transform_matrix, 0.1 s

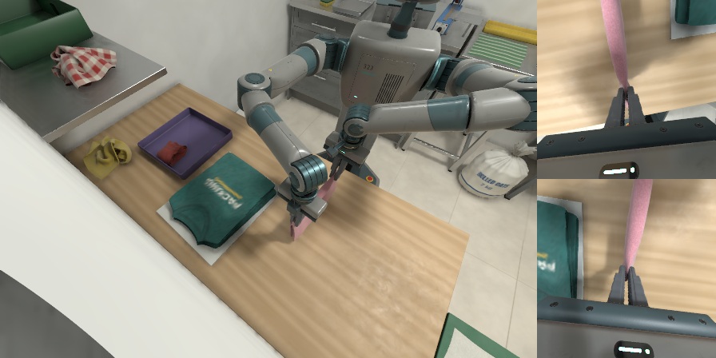R 721 -127 137, -1 -3 -100, 32 95 -3, 7. L 502 -53 137, -1 -3 -100, -32 -95 3, 8. Base. Camera 1051 -77 839, -52 -22 -82, -38 93 -1
right matrix: -0.948 0.317 -0.006 0.721 0.317 0.948 -0.029 -0.127 -0.003 -0.029 -1.000 0.137; gripper: 0.007
left matrix: 0.948 -0.318 -0.006 0.502 -0.318 -0.948 -0.028 -0.053 0.003 0.029 -1.000 0.137; gripper: 0.008
base: 0.000 0.000 0.000

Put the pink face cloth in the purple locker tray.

right matrix: -0.948 0.317 0.003 0.716 0.317 0.948 -0.002 -0.139 -0.004 -0.001 -1.000 0.185; gripper: 0.004
left matrix: 0.948 -0.318 0.003 0.497 -0.318 -0.948 -0.002 -0.065 0.003 0.001 -1.000 0.184; gripper: 0.005
